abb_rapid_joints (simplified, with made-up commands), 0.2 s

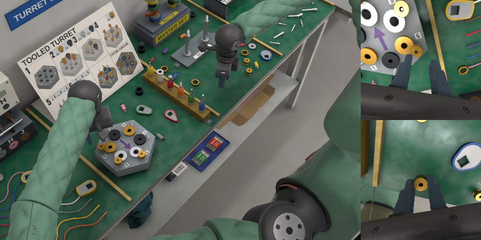R joints 107 46 -109 128 -85 78 -136, 589 -134 67, 0 0 -100, 59 -81 0, 22. L joints 113 67 -110 120 98 -86 -152, 650 358 122, 0 0 -100, 40 92 0, 29. Torso joints 450. Base. Camera -22 643 1198, 42 -40 -82, -67 -74 2
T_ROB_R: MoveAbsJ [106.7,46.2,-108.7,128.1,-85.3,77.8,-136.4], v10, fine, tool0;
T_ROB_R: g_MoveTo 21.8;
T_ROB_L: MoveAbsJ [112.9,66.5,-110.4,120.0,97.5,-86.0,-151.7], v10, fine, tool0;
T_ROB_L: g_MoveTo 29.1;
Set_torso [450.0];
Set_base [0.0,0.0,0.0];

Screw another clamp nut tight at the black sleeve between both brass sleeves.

T_ROB_R: MoveAbsJ [108.4,41.5,-105.9,125.4,-81.2,79.2,-138.0], v300, fine, tool0;
T_ROB_R: g_MoveTo 0.0;
T_ROB_L: MoveAbsJ [115.4,66.5,-110.5,116.6,99.7,-88.1,-132.2], v200, fine, tool0;
Set_torso [449.1];
Set_base [0.0,-0.1,0.0];
